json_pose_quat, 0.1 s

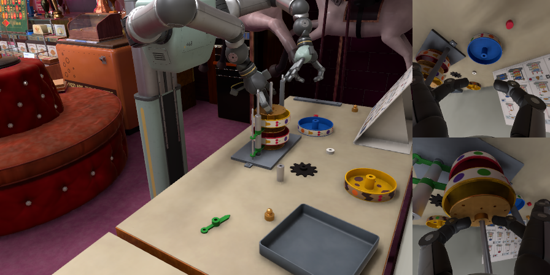R 471 -43 956, 41 28 -87, -45 89 7, 34, tips 0 -26 129, 23 98 133, 0 25 130, -23 100 132. L 514 232 981, 32 -39 -86, 68 73 -8, 42, tips 0 31 129, 23 -102 129, 0 -29 130, -23 -99 132. Base. Camera 942 -1075 1385, -54 73 -43, 82 57 -6
{"right": {"position": [0.471, -0.043, 0.956], "rotation": [0.238, -0.216, 0.942, 0.094], "gripper": 0.034, "thumb": [0.000, -0.026, 0.129], "index": [0.023, 0.098, 0.133], "middle": [0.000, 0.025, 0.130], "ring": [-0.023, 0.100, 0.132]}, "left": {"position": [0.514, 0.232, 0.981], "rotation": [0.229, 0.344, 0.901, -0.132], "gripper": 0.042, "thumb": [0.000, 0.031, 0.129], "index": [0.023, -0.102, 0.129], "middle": [0.000, -0.029, 0.130], "ring": [-0.023, -0.099, 0.132]}, "base": [0.000, 0.000, 0.000]}

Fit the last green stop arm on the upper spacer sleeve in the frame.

{"right": {"position": [0.472, -0.043, 0.969], "index": [0.023, 0.102, 0.129], "ring": [-0.023, 0.103, 0.129]}, "left": {"middle": [0.000, -0.030, 0.130], "ring": [-0.023, -0.103, 0.129]}}
